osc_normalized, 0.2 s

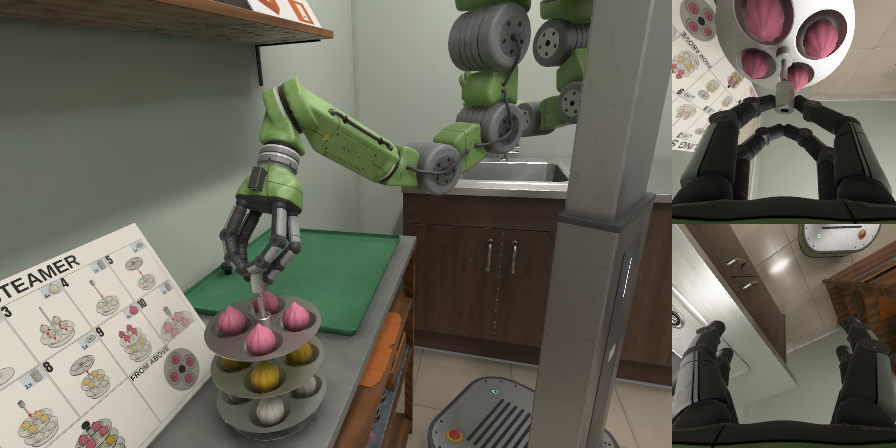R 410 -342 212, 0 0 -100, 0 100 0, 126, tips 18 -74 147, 18 74 147, -18 74 147, -18 -74 147. L 117 747 247, -25 54 -80, -91 -41 0, 16, tips 18 16 146, 18 -16 146, -18 -5 143, -18 6 143. Base. Camera -342 1002 490, 70 -63 -33, -68 -73 -5

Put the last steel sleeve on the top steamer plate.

[0.000, 0.000, 0.000, 0.000, 0.000, 0.000, -1.00, 0.000, 0.000, 0.000, 0.000, 0.000, 0.000, 0.000, 0.000, 0.000, 0.000, 0.000, 0.000, -0.004, -0.001, -0.019, 0.000, 0.000, 0.000, 0.99, 0.000, 0.000, 0.000, 0.000, 0.000, 0.000, 0.000, 0.000, 0.000, 0.000, 0.000, 0.000, 0.000, 0.000, 0.000]
